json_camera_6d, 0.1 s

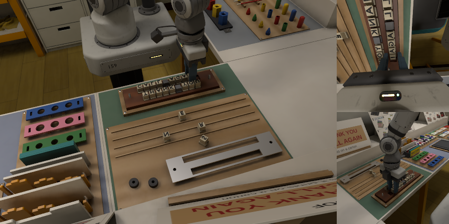R 65 -110 768, 6 65 75, -26 -72 65, 26. Camera 1349, -6 -65 -75
{"arm": {"position": [0.065, -0.110, 0.768], "rotation": [-0.963, 0.239, -0.125, -0.262, -0.717, 0.646], "gripper": 0.026}}

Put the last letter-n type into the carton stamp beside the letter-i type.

{"arm": {"position": [0.063, -0.119, 0.755], "rotation": [-0.963, 0.239, -0.124, -0.262, -0.717, 0.646], "gripper": 0.026}}
